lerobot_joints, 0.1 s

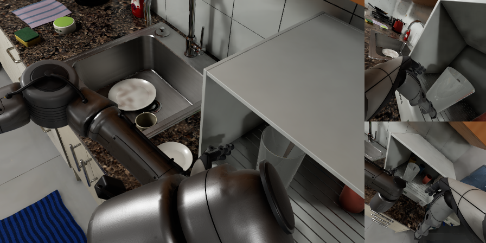R joints 76 65 -34 117 -106 104 -119, 536 -191 381, 0 0 -100, 100 0 0, 104, tips 9 -10 133, 25 112 135, 7 113 135, -11 113 131. L joints 86 20 -85 83 -162 98 2, 761 -25 190, 88 -26 -39, -28 -96 0, 104, tips 9 10 133, 25 -112 135, 6 -113 135, -11 -113 131. Torso joints 821. Camera 372 -318 842, 42 54 -73, 80 -61 0
{"right_j1.pos": 76.0, "right_j2.pos": 64.6, "right_j3.pos": -33.9, "right_j4.pos": 116.9, "right_j5.pos": -106.2, "right_j6.pos": 103.7, "right_j7.pos": -119.3, "right_grip.pos": 100, "right_thumb_x.pos": 8.8, "right_thumb_y.pos": -9.9, "right_thumb_z.pos": 133.1, "right_index_x.pos": 24.9, "right_index_y.pos": 112.2, "right_index_z.pos": 134.9, "right_middle_x.pos": 6.5, "right_middle_y.pos": 112.7, "right_middle_z.pos": 135.4, "right_ring_x.pos": -11.4, "right_ring_y.pos": 113.1, "right_ring_z.pos": 131.4, "left_j1.pos": 85.6, "left_j2.pos": 20.1, "left_j3.pos": -84.8, "left_j4.pos": 83.2, "left_j5.pos": -161.6, "left_j6.pos": 97.7, "left_j7.pos": 1.6, "left_grip.pos": 100, "left_thumb_x.pos": 8.8, "left_thumb_y.pos": 9.9, "left_thumb_z.pos": 133.1, "left_index_x.pos": 24.9, "left_index_y.pos": -112.4, "left_index_z.pos": 134.9, "left_middle_x.pos": 6.5, "left_middle_y.pos": -112.6, "left_middle_z.pos": 135.3, "left_ring_x.pos": -11.4, "left_ring_y.pos": -113.2, "left_ring_z.pos": 131.3, "t1.pos": 820.8}

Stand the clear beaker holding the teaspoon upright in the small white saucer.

{"right_j1.pos": 75.9, "right_j2.pos": 64.6, "right_j3.pos": -33.8, "right_j4.pos": 116.9, "right_j5.pos": -106.2, "right_j6.pos": 103.6, "right_j7.pos": -119.3, "right_grip.pos": 100, "right_thumb_x.pos": 8.8, "right_thumb_y.pos": -9.9, "right_thumb_z.pos": 133.1, "right_index_x.pos": 24.9, "right_index_y.pos": 112.2, "right_index_z.pos": 134.9, "right_middle_x.pos": 6.5, "right_middle_y.pos": 112.7, "right_middle_z.pos": 135.4, "right_ring_x.pos": -11.4, "right_ring_y.pos": 113.0, "right_ring_z.pos": 131.4, "left_j1.pos": 88.6, "left_j2.pos": 17.6, "left_j3.pos": -89.1, "left_j4.pos": 75.6, "left_j5.pos": -157.8, "left_j6.pos": 91.8, "left_j7.pos": 3.2, "left_grip.pos": 100, "left_thumb_x.pos": 8.8, "left_thumb_y.pos": 9.9, "left_thumb_z.pos": 133.1, "left_index_x.pos": 24.9, "left_index_y.pos": -112.5, "left_index_z.pos": 134.8, "left_middle_x.pos": 6.5, "left_middle_y.pos": -112.5, "left_middle_z.pos": 135.3, "left_ring_x.pos": -11.4, "left_ring_y.pos": -113.2, "left_ring_z.pos": 131.3, "t1.pos": 821.1}
